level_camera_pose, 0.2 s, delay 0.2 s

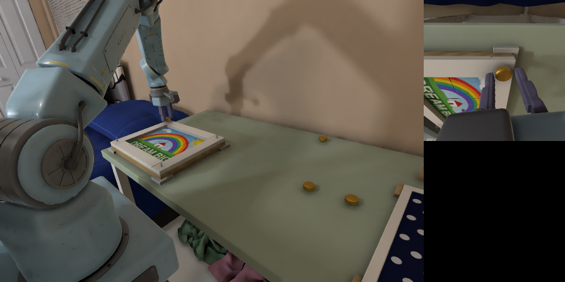R -211 284 857, 0 100 0, 54 0 84, 31. Base. Camera 341, -4 42 91, 100 10 0
R447571464500600500554500584031 B500500500

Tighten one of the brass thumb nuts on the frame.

R450571464500600500471500596031
